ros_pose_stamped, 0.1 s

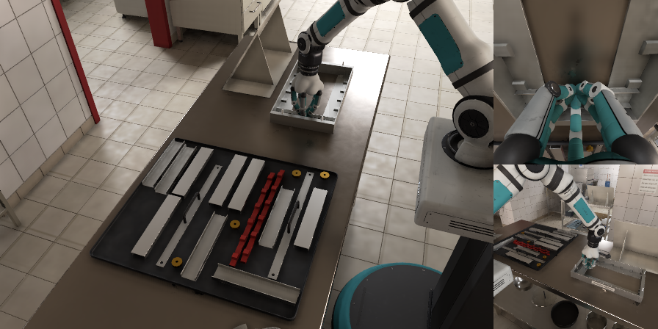R 538 -279 24, 0 11 -99, -58 81 9, 4, tips 0 -12 146, 11 -4 146, 5 8 147, -5 8 147, -9 -2 148. Base. Camera 274 905 933, 28 -67 -69, -94 -35 -4
pose: {position: {x: 0.5384, y: -0.2791, z: 0.0241}, orientation: {x: -0.305, y: 0.951, z: 0.053, w: 0.016}}
gripper: {position: 0.0041}
thumb: {thumb_x: 0.0000, thumb_y: -0.0116, thumb_z: 0.1461}
index: {index_x: 0.0105, index_y: -0.0042, index_z: 0.1465}
middle: {middle_x: 0.0052, middle_y: 0.0076, middle_z: 0.1474}
ring: {ring_x: -0.0055, ring_y: 0.0076, ring_z: 0.1473}
little: {little_x: -0.0091, little_y: -0.0025, little_z: 0.1476}
base: {forward: 0.0000, left: 0.0000, turn_left: 0.000}

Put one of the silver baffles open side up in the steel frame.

pose: {position: {x: 0.5384, y: -0.2790, z: 0.0244}, orientation: {x: -0.305, y: 0.951, z: 0.053, w: 0.016}}
gripper: {position: 0.0024}
thumb: {thumb_x: 0.0000, thumb_y: -0.0126, thumb_z: 0.1461}
middle: {middle_x: 0.0053, middle_y: 0.0077, middle_z: 0.1475}
ring: {ring_x: -0.0055, ring_y: 0.0077, ring_z: 0.1474}
base: {forward: 0.0000, left: 0.0002, turn_left: 0.000}
